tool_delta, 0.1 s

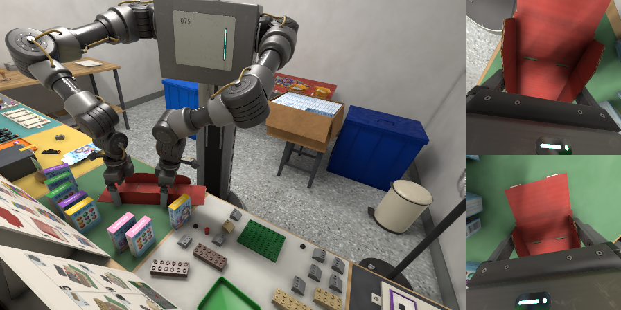R -344 574 562, 0 100 0, -3 0 100, 110. L -193 579 570, -15 99 0, 2 0 -100, 108. Base. Camera 592, 5 57 82, 100 -8 0

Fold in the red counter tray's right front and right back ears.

R499501500501500500460 L500500502500500500496 B500500500
